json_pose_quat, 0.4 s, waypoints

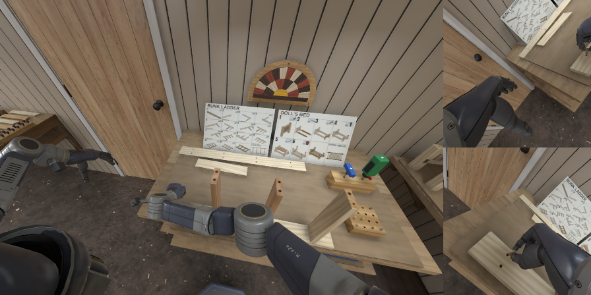R 436 291 892, 6 1 -100, 98 17 7, 0, tips 15 38 124, 16 57 126, 7 44 68, -10 42 60, -22 40 54. L 436 600 1032, 0 0 -100, -94 35 0, 94, tips 15 8 124, 21 -101 125, 4 -101 125, -12 -102 122, -27 -99 105. Base. Head 10 44. Camera 114 19 1576, 71 13 -69, 18 -98 0
{"right": {"position": [0.436, 0.291, 0.892], "rotation": [0.020, 0.644, 0.764, 0.025], "gripper": 0.000, "thumb": [0.015, 0.038, 0.124], "index": [0.016, 0.057, 0.126], "middle": [0.007, 0.044, 0.068], "ring": [-0.010, 0.042, 0.060], "little": [-0.022, 0.040, 0.054]}, "left": {"position": [0.436, 0.600, 1.032], "rotation": [0.001, 0.572, -0.820, -0.001], "gripper": 0.094, "thumb": [0.015, 0.008, 0.124], "index": [0.021, -0.101, 0.125], "middle": [0.004, -0.101, 0.125], "ring": [-0.012, -0.102, 0.122], "little": [-0.027, -0.099, 0.105]}, "base": [0.000, 0.000, 0.000], "head": [0.181, 0.763]}

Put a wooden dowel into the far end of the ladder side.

{"right": {"position": [0.436, 0.291, 0.887], "rotation": [0.019, 0.644, 0.764, 0.037], "gripper": 0.001, "thumb": [0.016, 0.044, 0.122], "index": [0.017, 0.051, 0.124]}, "left": {"middle": [0.005, -0.102, 0.125], "ring": [-0.012, -0.101, 0.122], "little": [-0.028, -0.101, 0.104]}}
